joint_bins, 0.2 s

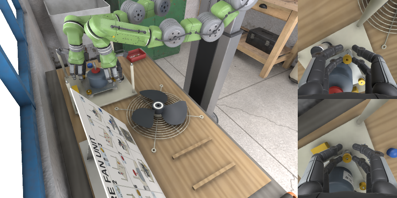R joints -5 44 33 20 139 110 -87, 714 -169 61, 14 -9 -99, -55 -83 -1, 23, tips 18 -19 147, 18 20 147, -18 20 147, -18 -21 147. L joints -22 40 34 31 114 156 9, 583 -8 87, -17 5 -98, 58 81 -6, 20, tips 18 18 146, 18 -18 147, -18 -19 147, -18 19 147. Torso joints 659. Base. Camera 873 660 630, -42 -58 -69, -81 58 1

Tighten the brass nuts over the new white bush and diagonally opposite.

129 124 134 126 136 123 83 31 128 129 128 128 127 128 128 127 128 128 127 128 128 128 122 133 132 124 132 42 128 128 128 128 128 128 128 128 128 128 128 128 128 128 128 128
